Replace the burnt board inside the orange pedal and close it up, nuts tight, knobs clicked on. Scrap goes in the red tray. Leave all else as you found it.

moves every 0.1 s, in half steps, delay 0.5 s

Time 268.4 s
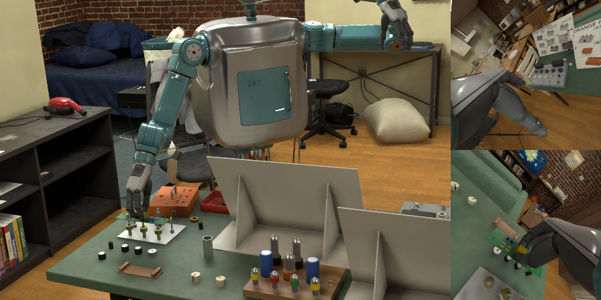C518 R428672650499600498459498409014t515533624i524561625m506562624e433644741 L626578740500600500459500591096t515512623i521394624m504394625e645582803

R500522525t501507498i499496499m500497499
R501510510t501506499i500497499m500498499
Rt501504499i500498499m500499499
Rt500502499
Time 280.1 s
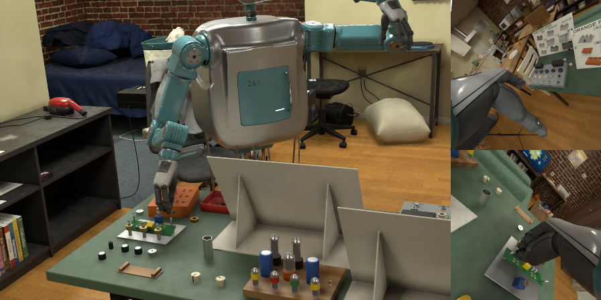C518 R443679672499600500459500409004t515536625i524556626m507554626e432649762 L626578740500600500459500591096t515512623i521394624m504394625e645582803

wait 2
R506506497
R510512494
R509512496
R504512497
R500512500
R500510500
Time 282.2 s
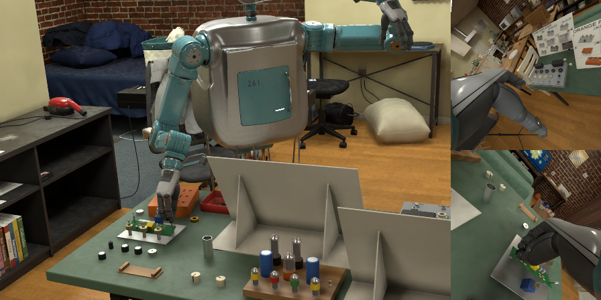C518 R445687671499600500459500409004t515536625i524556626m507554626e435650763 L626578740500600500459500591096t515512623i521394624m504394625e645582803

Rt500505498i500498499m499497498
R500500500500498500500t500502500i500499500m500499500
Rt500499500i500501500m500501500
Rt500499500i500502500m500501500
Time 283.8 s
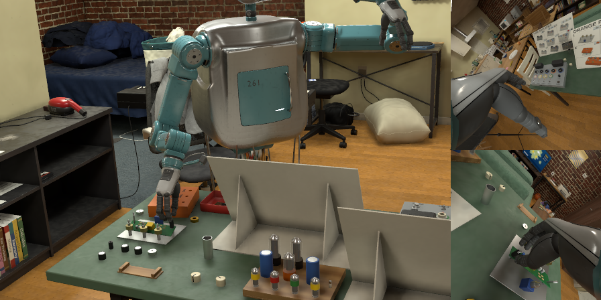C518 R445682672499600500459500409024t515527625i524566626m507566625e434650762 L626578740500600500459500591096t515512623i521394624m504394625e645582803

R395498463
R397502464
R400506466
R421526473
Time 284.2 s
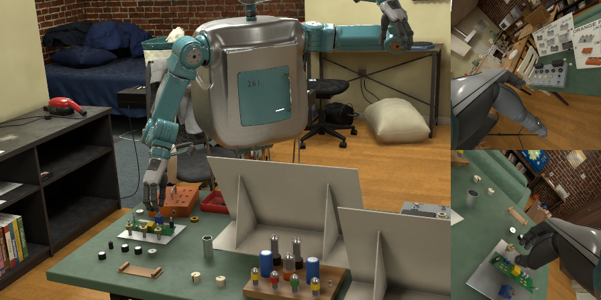C518 R431675667499600500459500409024t515527625i524566626m507566625e425645757 L626578740500600500459500591096t515512623i521394624m504394625e645582803

R449546481
R475554491
R492546498
R500528500
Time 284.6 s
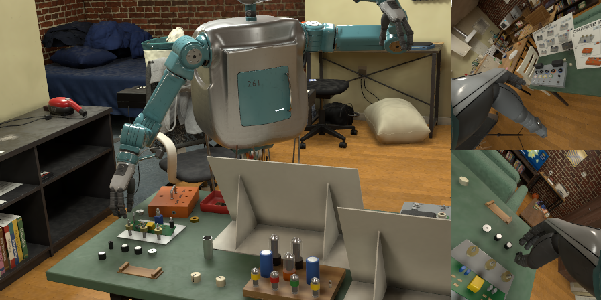C518 R409675659500600501460501408023t515528625i524566626m507566625e417639752 L626578740500600500459500591096t515512623i521394624m504394625e645582803

R502510501
hold
hold
hold
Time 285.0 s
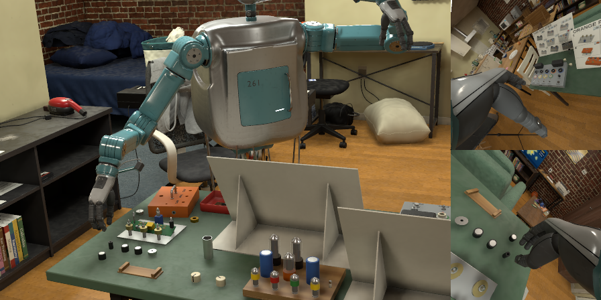C518 R399684655500600501460500408023t515528625i524566626m507566625e418638749 L626578740500600500459500591096t515512623i521394624m504394625e645582803

hold
hold
R508514498
R516530495
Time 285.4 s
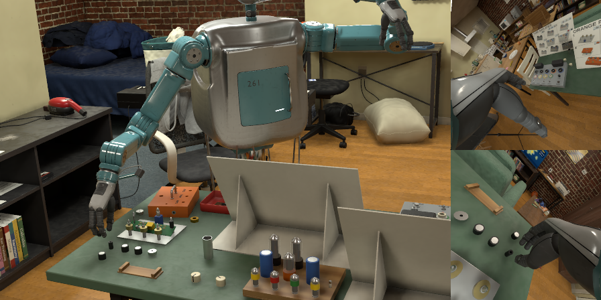C518 R399686655499600500460500408023t515528625i524566626m507566625e418639750 L626578740500600500459500591096t515512623i521394624m504394625e645582803

R515534497
R510528499
R504526500
R500524500
R500514500
R500504500
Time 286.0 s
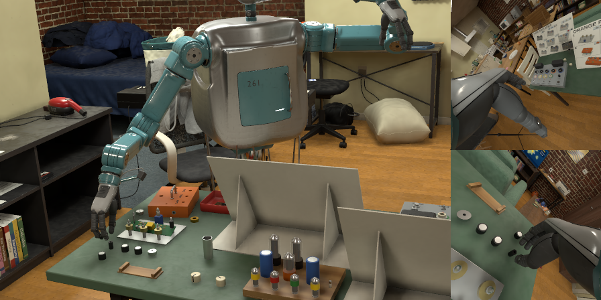C518 R401690655499600500460500408023t515528625i524566626m507566625e420640749 L626578740500600500459500591096t515512623i521394624m504394625e645582803

hold
hold
Rt500507500i500493500m500494500
hold
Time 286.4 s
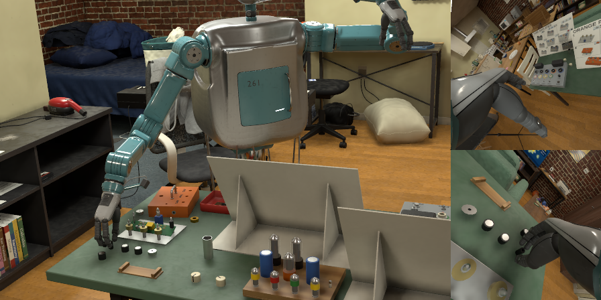C518 R402696655499600500460500408023t515528625i524566626m507566625e422641749 L626578740500600500459500591096t515512623i521394624m504394625e645582803

Ri500493500m500494500
Rt500506499i500493499m500494499
Rt500506500i500493500m500494500
Ri500493500m500495500
Rt501502499i499498499m500499499
Rt501507497i499498498m499498498
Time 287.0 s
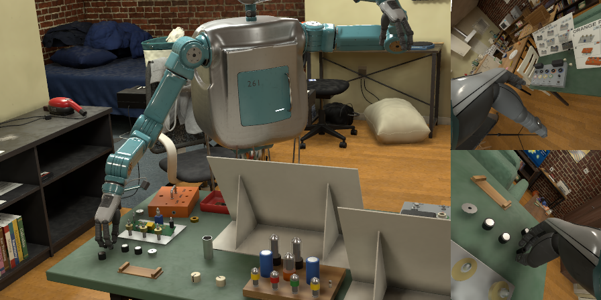C518 R402696655499600500460500408012t515534625i524560626m507561626e422641749 L626578740500600500459500591096t515512623i521394624m504394625e645582803

Rt501511495i498497497m499497497
Rt501510496
R500498500t501509497i499494498m500495498
R500492500
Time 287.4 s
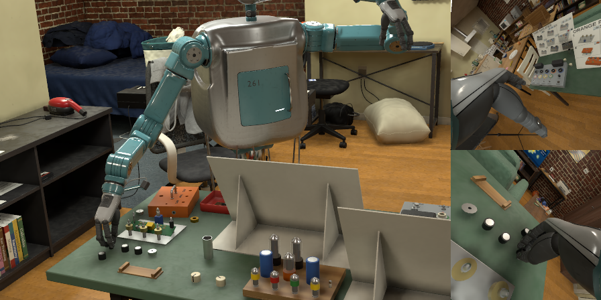C518 R402696655499600500460500408005t515536626i525555627m507557626e422641749 L626578740500600500459500591096t515512623i521394624m504394625e645582803

R500482500
R500472500
R501468498
R500470500
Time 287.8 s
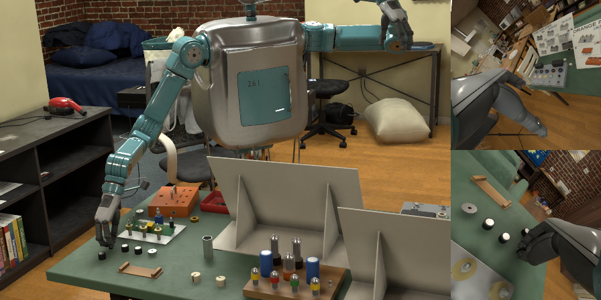C518 R402696655499600500460500408004t515538624i524556625m506557625e422641749 L626578740500600500459500591096t515512623i521394624m504394625e645582803

R500480500
hold
hold
R500500500
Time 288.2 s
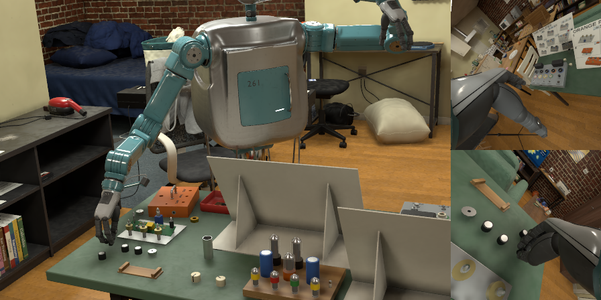C518 R402692655499600500460500408003t515537624i524555625m506556625e421641749 L626578740500600500459500591096t515512623i521394624m504394625e645582803

hold
hold
R500474500
R503448504
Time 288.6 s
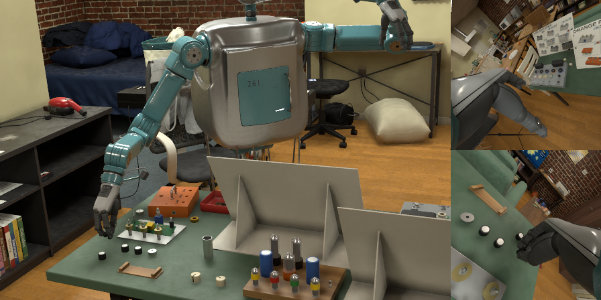C518 R402688655499600500460500408003t515537624i524555625m506556625e420640749 L626578740500600500459500591096t515512623i521394624m504394625e645582803

R510438524
R517442548
R528464574
R536488593
R539502601
R536506597501502498500
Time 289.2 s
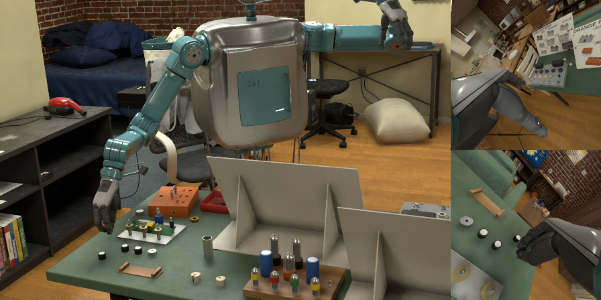C518 R402681656499600500460500408003t515537624i524555625m506556625e418639751 L626578740500600500459500591096t515512623i521394624m504394625e645582803

R528516574e514504574
R518524546
R509520521
R503508506
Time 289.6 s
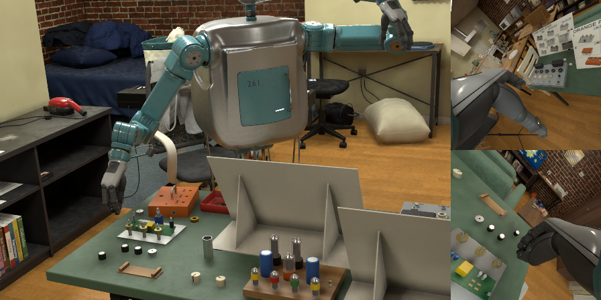C518 R409674672499600500460499408003t515537624i524555625m506556625e419642768 L626578740500600500459500591096t515512623i521394624m504394625e645582803

R501502503502500501500
hold
hold
hold
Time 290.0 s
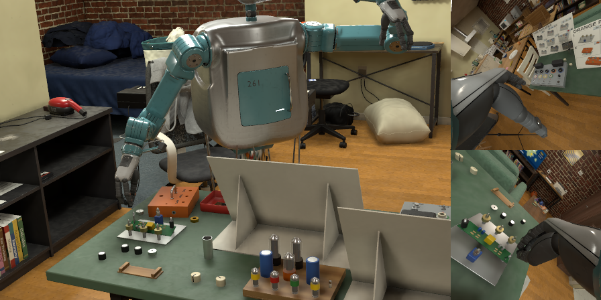C518 R414678686500600500459500409003t515537624i524555625m506556625e421643780 L626578740500600500459500591096t515512623i521394624m504394625e645582803

hold
hold
hold
R505506496
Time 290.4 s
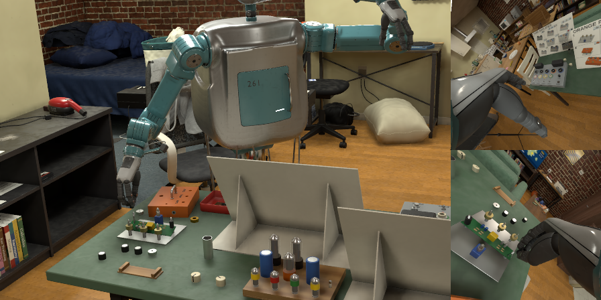C518 R414678686499600500459500409003t515537624i524555625m506556625e421643780 L626578740500600500459500591096t515512623i521394624m504394625e645582803

R508512493
R507514495
R504512497
R501510498
R500510500
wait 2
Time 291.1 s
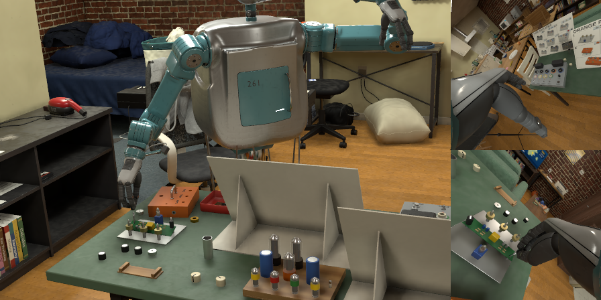C518 R415680685499600501459500409003t515537624i524555625m506556625e422644779 L626578740500600500459500591096t515512623i521394624m504394625e645582803

R500500500
hold
R500502500
R500508500
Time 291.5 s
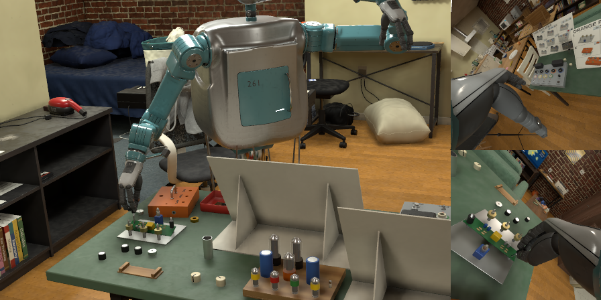C518 R415682685499600501459500409003t515537624i524555625m506556625e423644779 L626578740500600500459500591096t515512623i521394624m504394625e645582803

R500516500
R500524500
R500530500
R500526500
R500520500
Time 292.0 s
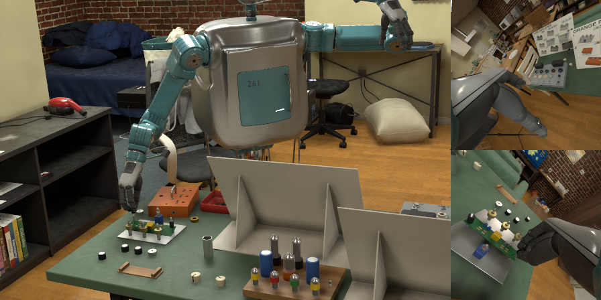C518 R415683685499600501459500409003t515537624i524555625m506556625e423644780 L626578740500600500459500591096t515512623i521394624m504394625e645582803

R500510500
hold
hold
Rt501504499i499497499m500498499
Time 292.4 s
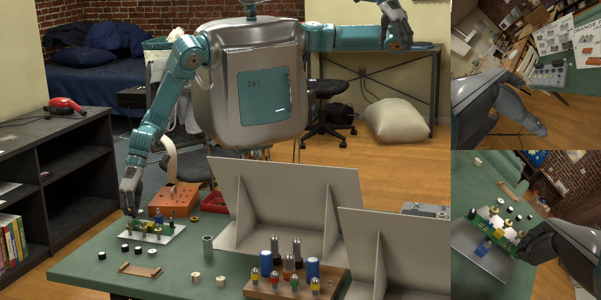C518 R415688685499600501459500409003t515537624i524555625m506556625e425645780 L626578740500600500459500591096t515512623i521394624m504394625e645582803

R500500500500498500500t499500500i500499500m500499500
Rt500499500i500501500m500501500
R500498500500502500500t500499500i500502500m500502500
R500494500t500498500i500503500m500503500
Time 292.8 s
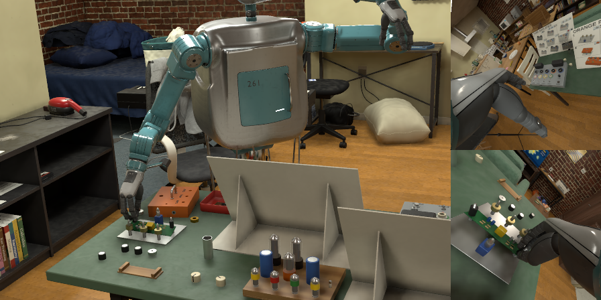C518 R415690685499600500459500409003t515537624i524555625m506556625e425645780 L626578740500600500459500591096t515512623i521394624m504394625e645582803

R500490500t500498500i500503500m500503500
R500480500t500492500i500509500m500508500
R500468500t501493500
R500458500i499506500m500505500
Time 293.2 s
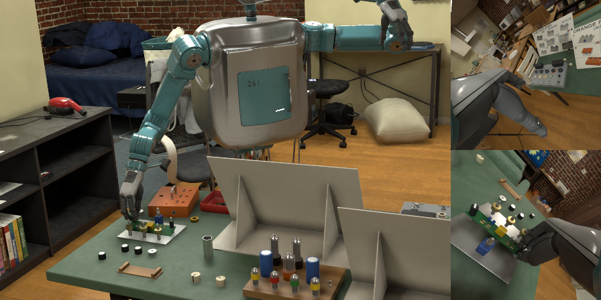C518 R415690685499600501460500409006t514535624i525556626m506557625e425645780 L626578740500600500459500591096t515512623i521394624m504394625e645582803

R503454504500496500500
R514454517500476500500
R526460537500454500500
R538476555500432500500
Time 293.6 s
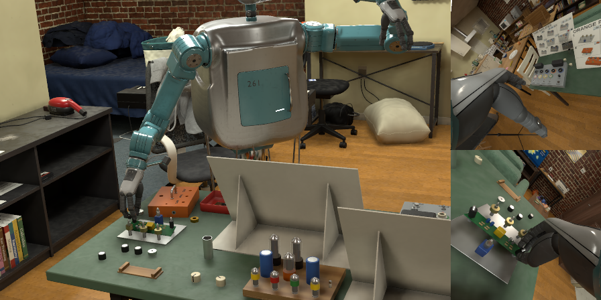C518 R415686685499600500459500409017t514531624i525562625m506563625e424645780 L626578740500600500459500591096t515512623i521394624m504394625e645582803

R548492567501416498500
R552500572501408498500
R551500573501408498500e441412536
R549502572503408499500e469446524
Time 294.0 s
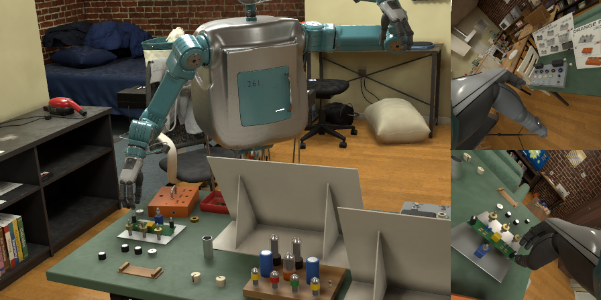C518 R417677688499600500470500405024t515528624i524566626m506566625e418640784 L626578740500600500459500591096t515512623i521394624m504394625e645582803

R549502572501408498500e494482515
R547500569501414498500e505502507
R544500561501422498500e495496497
R534500546501440498500e489490487
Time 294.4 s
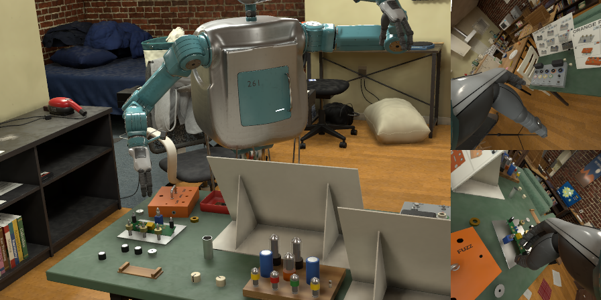C518 R427675702499600500531500405024t515528624i524566626m506566625e405623796 L626578740500600500459500591096t515512623i521394624m504394625e645582803

R520502529503460499500e494498490
R510502515503480499500e501506494
hold
hold
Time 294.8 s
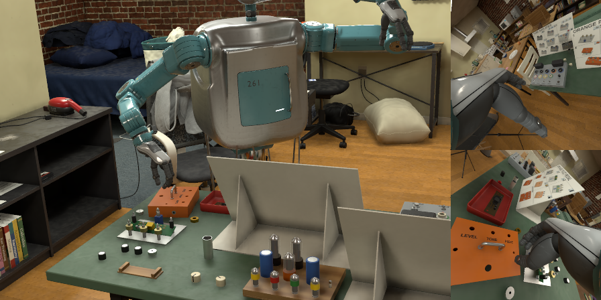C518 R438675717499600500582501442024t515528624i524566626m506566625e405620798 L626578740500600500459500591096t515512623i521394624m504394625e645582803

R500500500
hold
hold
hold
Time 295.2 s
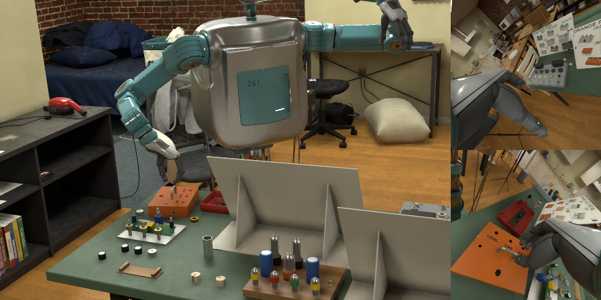C518 R442675722499600500594501465024t515528624i524566626m506566625e404620797 L626578740500600500459500591096t515512623i521394624m504394625e645582803

R502518508500502500500
R505536516500504500500
R506538515
R504534509500502500500
R501530503
R499526502
R499516502
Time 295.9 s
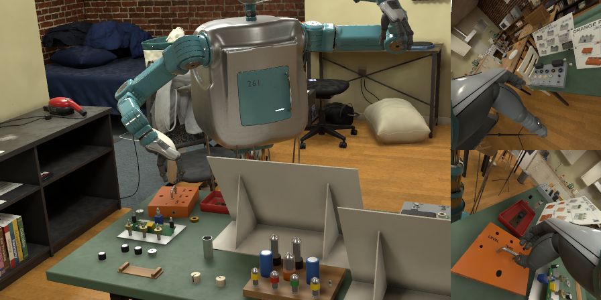C518 R442677724499600500593501464024t515528624i524566626m506566625e406621798 L626578740500600500459500591096t515512623i521394624m504394625e645582803

hold
hold
Rt500503500i500497500m500498500
Rt500505500i500495500m500495500
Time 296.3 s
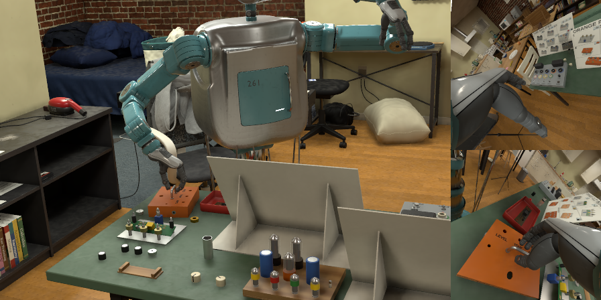C518 R443684725499600501593501463024t515528624i524566626m506566625e408623799 L626578740500600500459500591096t515512623i521394624m504394625e645582803

Rt500505500i500495500
Rt500505500i500494500m500495500
Rt500504500i500494500m500495500
Rt500504500i500494500m500495500
Rt500504500i500494500m500495500
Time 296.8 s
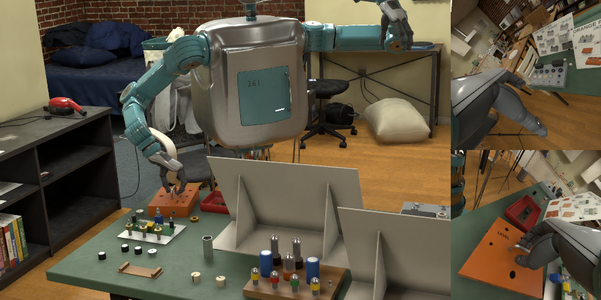C518 R443686726499600500593501463023t515528624i524565626m506566625e408623799 L626578740500600500459500591096t515512623i521394624m504394625e645582803

Rt500504500i500494500m500495500
Rt500504500m500495500
Rt499505500m500495500
Rt499505500
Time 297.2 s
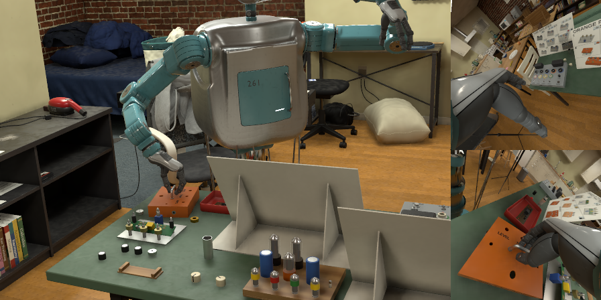C518 R443686726499600500593501463009t516534624i524557626m506559625e408623799 L626578740500600500459500591096t515512623i521394624m504394625e645582803

Rt500504499i499496499m500499499
Rt501508496i498493497m499497497
R501494498t502512495i498491497m499496497
R501486498t502512495
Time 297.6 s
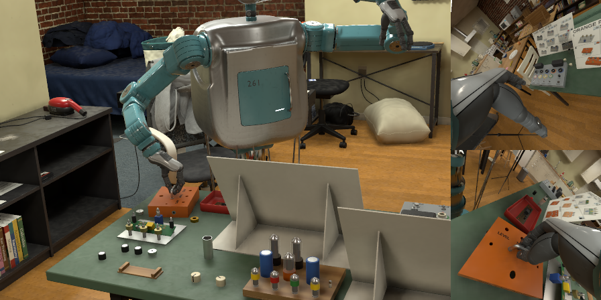C518 R443686726499600500593501463000t516539625i524552626m506553625e408623799 L626578740500600500459500591096t515512623i521394624m504394625e645582803

R500474500m500496498
R500466500 L500500500
R502458501t503512496
R503450499
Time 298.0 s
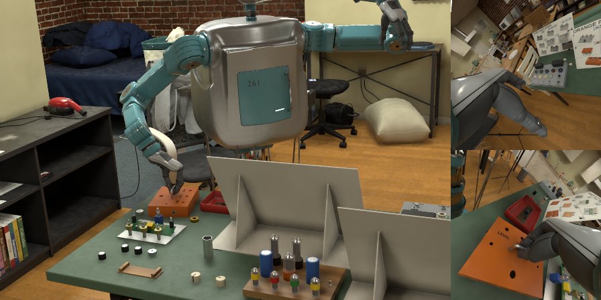C518 R443686726499600501593501463000t515540625i524551626m506551625e408623799 L626578740500600500459500591096t515512623i521394624m504394625e645582803

R500448500e503500506
R500450500e514514508
R502456501
R500464500
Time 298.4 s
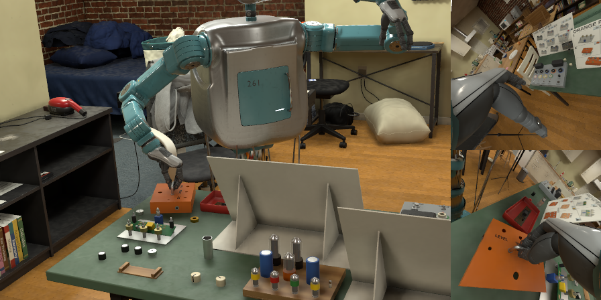C518 R443680725499600500593501463000t514541624i524549625m506551624e406621800 L626578740500600500459500591096t515512623i521394624m504394625e645582803

R501478498
hold
hold
hold
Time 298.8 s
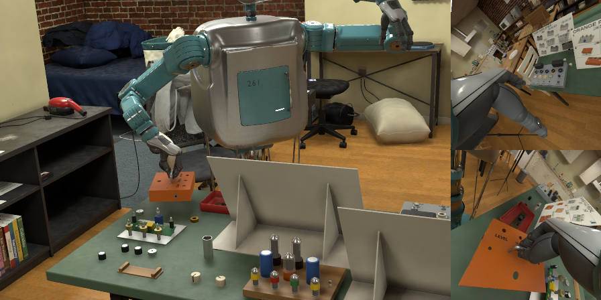C518 R443670726499600500593501463000t515541624i524549625m506550624e407621801 L626578740500600500459500591096t515512623i521394624m504394625e645582803

hold
hold
hold
R496496486500516500500
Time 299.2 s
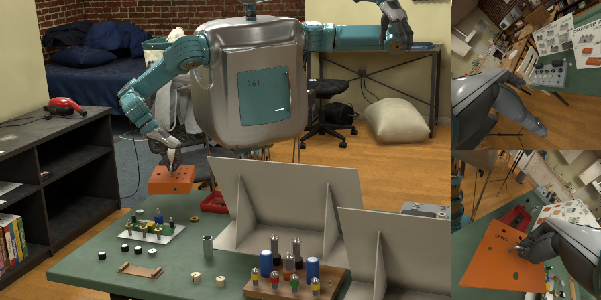C518 R443666725499600500593501463000t515541624i524549625m506551624e406620800 L626578740500600500459500591096t515512623i521394624m504394625e645582803

R492496473500532500500t504513496i497492497m500497499
R489498458498548499500
R486498447497562501500
R483498436499574502500e538550489
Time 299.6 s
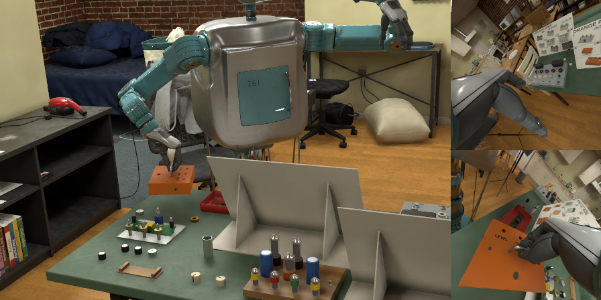C518 R443666725499600501593501463000t515541624i524549625m506551624e406620800 L626578740500600500459500591096t515512623i521394624m504394625e645582803

R480498428500582500500
R479498425498586499500
R479496425497588501500
R482496424499588502500e565570431
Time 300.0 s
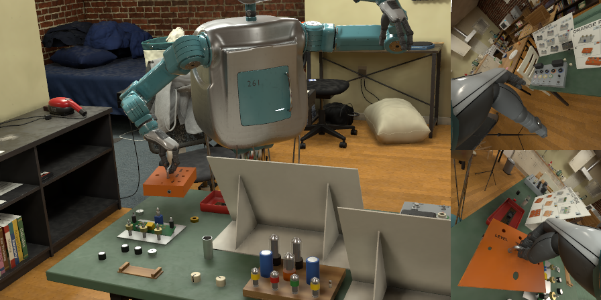C518 R441666718500600500579501439000t515541624i524549625m507551625e410625800 L626578740500600500459500591096t515512623i521394624m504394625e645582803

R482496424499586502500e569566415
R479496425499586502500
R479496429499582502500t505513495m499496498
R483496439499572502500
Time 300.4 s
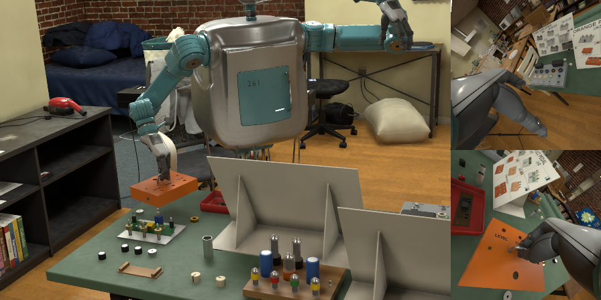C518 R437667703500600501530501405000t515541624i524549625m507551625e420638792 L626578740500600500459500591096t515512623i521394624m504394625e645582803

R489496449499560502500
R492496461499544502500
R493498476501528503500
R495498488501514503500
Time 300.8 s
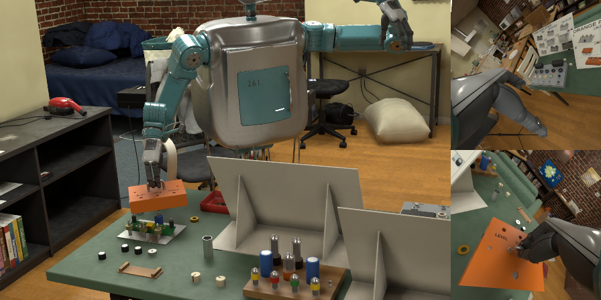C518 R432667687500600501468501405000t515541624i524549625m507551625e434650773 L626578740500600500459500591096t515512623i521394624m504394625e645582803

hold
hold
hold
hold
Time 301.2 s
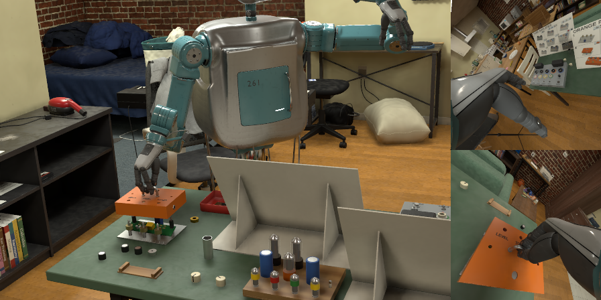C518 R430666678500600500435500424000t515541624i524549625m506550625e441652761 L626578740500600500459500591096t515512623i521394624m504394625e645582803

hold
hold
R500506500500498500500
R500514500500496500500
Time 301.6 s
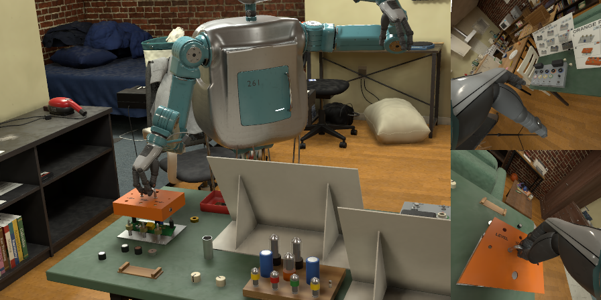C518 R429666676499600500430500428000t515541624i524549625m506550625e442652758 L626578740500600500459500591096t515512623i521394624m504394625e645582803

R499522502
R499526502
R500528500
R500528500
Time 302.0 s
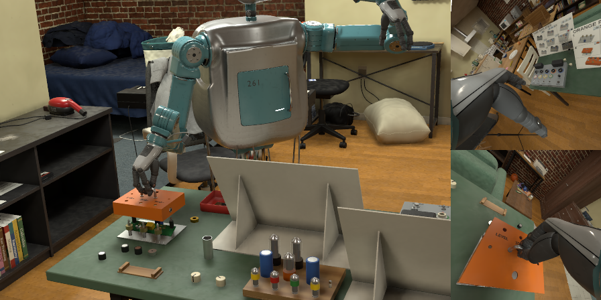C518 R429666676499600500431500428000t515541624i524549625m506550625e442652759 L626578740500600500459500591096t515512623i521394624m504394625e645582803

R500526500e493500512
R500520500e485498510
R500510500
hold
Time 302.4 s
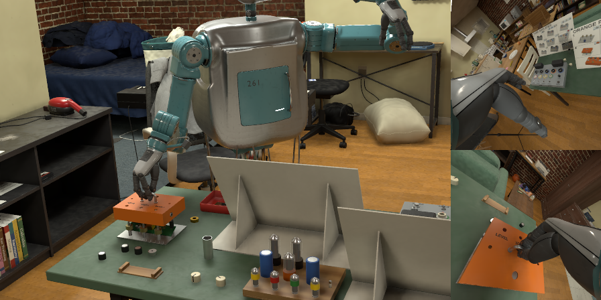C518 R429672676499600500432500427000t515541624i524549625m506550625e443653762 L626578740500600500459500591096t515512623i521394624m504394625e645582803

hold
hold
hold
R500504500500498500500
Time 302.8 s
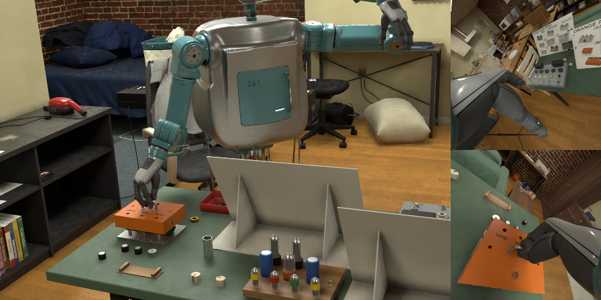C518 R429677676499600501432500427000t515541624i524549625m506550625e441652764 L626578740500600500459500591096t515512623i521394624m504394625e645582803

R500510500
R500514500
R500514500
R502514501
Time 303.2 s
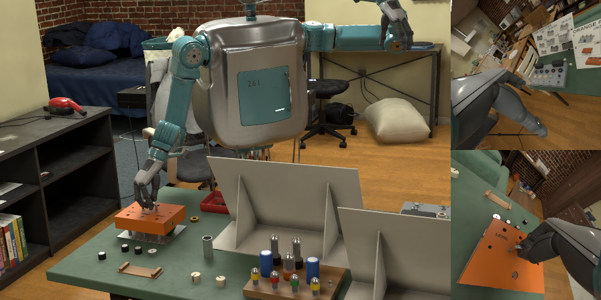C518 R429678676499600500432500427000t515541624i524549625m506550625e441652764 L626578740500600500459500591096t515512623i521394624m504394625e645582803

R501514503m500498499
R499514502
R500512500
R500506500
